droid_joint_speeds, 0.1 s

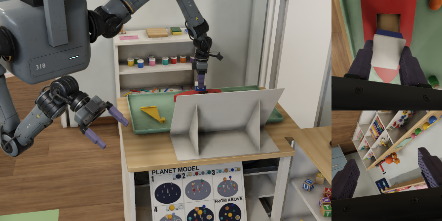R joints 8 -3 -21 133 -8 -84 30, 506 -47 1045, 77 32 -54, -16 93 32, 94. L joints -13 124 -70 101 -3 22 -31, 131 700 855, 0 -1 -100, 76 -65 0, 43. Torso joints 385. Base. Camera 1474 -658 1746, -67 57 -48, 65 76 0

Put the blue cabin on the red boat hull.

[0.00, 0.00, 0.00, 0.00, 0.00, 0.00, 0.00, 0.00, 0.03, -0.13, 0.08, -0.19, -0.14, 0.08, 0.33, 0.65, 0.000, 0.000, 0.000, 0.00]
